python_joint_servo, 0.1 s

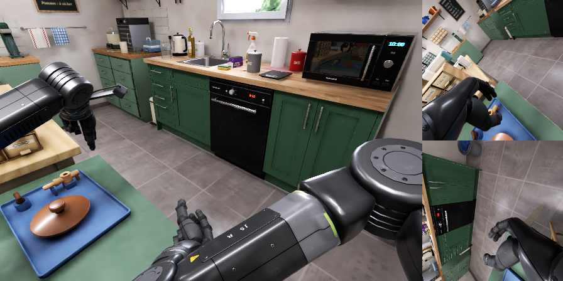R joints 111 0 -103 117 42 -103 -97, 487 70 124, 95 33 0, 16 -47 -87, 36, tips 15 21 124, 24 72 125, 6 72 125, -10 40 66, -21 39 59. L joints 111 42 -84 68 56 -85 55, 689 382 171, 2 10 -100, -83 -55 -7, 37, tips 15 -21 124, 23 -73 125, 6 -73 125, -10 -40 66, -21 -39 60. Torso joints 166. Base. Camera 187 7 470, 86 5 -50, 5 -100 -1
right.servo_j([1.944, 0.004, -1.793, 2.051, 0.739, -1.804, -1.696])
right.gripper.move(0.036)
right.move_thumb(0.015, 0.021, 0.124)
right.move_index(0.024, 0.072, 0.125)
right.move_middle(0.006, 0.072, 0.125)
right.move_ring(-0.010, 0.040, 0.066)
right.move_little(-0.021, 0.039, 0.059)
left.servo_j([1.942, 0.735, -1.471, 1.183, 0.971, -1.484, 0.964])
left.gripper.move(0.037)
left.move_thumb(0.015, -0.021, 0.124)
left.move_index(0.023, -0.073, 0.125)
left.move_middle(0.006, -0.073, 0.125)
left.move_ring(-0.010, -0.040, 0.066)
left.move_little(-0.021, -0.039, 0.060)
torso.move(0.166)
base.move(0.000, 0.000, 0.000)

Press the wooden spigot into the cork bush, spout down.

right.servo_j([1.946, 0.004, -1.791, 2.052, 0.740, -1.805, -1.696])
right.move_index(0.024, 0.073, 0.125)
left.servo_j([1.929, 0.747, -1.538, 1.074, 0.961, -1.511, 1.014])
left.move_index(0.024, -0.073, 0.125)
left.move_ring(-0.010, -0.040, 0.065)
left.move_little(-0.022, -0.039, 0.059)
